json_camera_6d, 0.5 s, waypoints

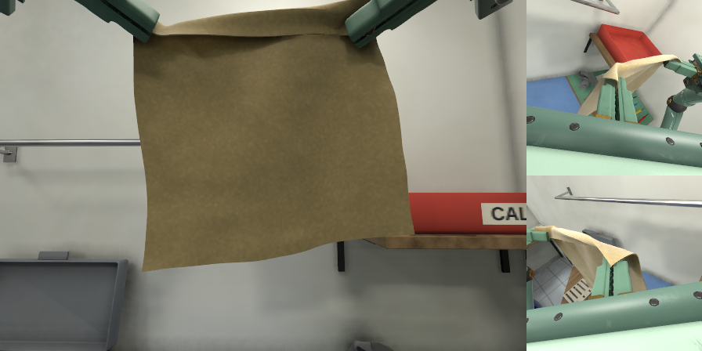R 94 -140 206, -69 28 67, 71 8 70, 2. L -110 -139 195, 71 36 60, 70 -37 -61, 2. Base. Head 0 -6. Camera 381, 0 -100 10
{"right": {"position": [0.094, -0.140, 0.206], "rotation": [-0.141, -0.955, 0.260, 0.712, 0.084, 0.697], "gripper": 0.002}, "left": {"position": [-0.110, -0.139, 0.195], "rotation": [-0.002, -0.859, 0.512, 0.701, -0.367, -0.612], "gripper": 0.002}, "base": [0.000, 0.000, 0.000], "head": [0.000, -0.100]}

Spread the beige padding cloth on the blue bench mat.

{"right": {"position": [0.095, -0.140, 0.206], "rotation": [-0.141, -0.955, 0.260, 0.713, 0.084, 0.696], "gripper": 0.000}, "left": {"position": [-0.110, -0.140, 0.194], "rotation": [0.000, -0.858, 0.514, 0.702, -0.366, -0.611], "gripper": 0.001}, "base": [-0.037, 0.054, 0.001], "head": [0.000, -0.100]}
